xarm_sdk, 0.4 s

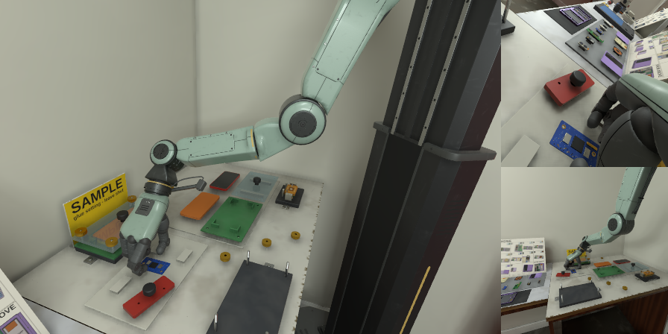R 545 -20 13, 2 4 -100, 48 87 4, 28, tips 22 24 129, 22 89 131, 8 52 89, -13 48 79. Base. Camera 456 515 496, -23 -89 -40, -97 23 6
arm.set_servo_cartesian([544.7, -19.6, 13.3, 177.4, -0.4, 151.1])
arm.set_gripper_position(207)
arm.move_thumb(22.0, 23.7, 129.0)
arm.move_index(22.0, 89.3, 130.9)
arm.move_middle(7.9, 52.4, 89.4)
arm.move_ring(-13.3, 48.2, 79.4)
base.move(0.0, 0.0, 0.0)

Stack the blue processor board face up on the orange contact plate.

arm.set_servo_cartesian([544.3, -18.8, 2.4, 177.4, -0.3, 151.1])
arm.set_gripper_position(206)
arm.move_thumb(22.1, 24.3, 129.0)
arm.move_index(22.0, 89.3, 130.8)
arm.move_middle(8.0, 52.0, 88.9)
arm.move_ring(-13.4, 48.9, 79.0)
base.move(-0.1, 0.0, 0.0)
